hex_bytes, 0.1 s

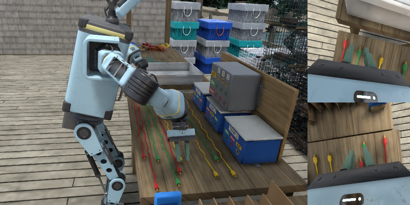R 141 624 904, 9 87 -49, -98 -2 -22, 27. L -87 629 1879, -7 87 49, 99 0 15, 30. Base. Camera 738, 1 38 92, 100 -3 0

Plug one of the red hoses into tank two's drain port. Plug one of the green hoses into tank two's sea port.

7D58368B87E380C81AC0A7EE7478A88217EE7EBBAA800800800
